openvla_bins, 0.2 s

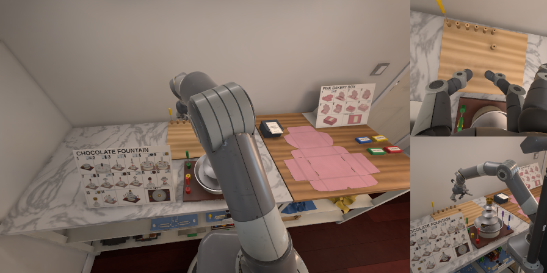R -84 -112 876, 2 33 94, 98 -20 4, 26, tips 0 -26 175, 30 124 157, 0 24 178, -30 125 157. Base. Camera 782, 0 -70 -71

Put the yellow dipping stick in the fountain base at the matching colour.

96 115 151 158 122 138 44 128 128 128 128 128 128 128 128 128 128 128 128 128 128 128
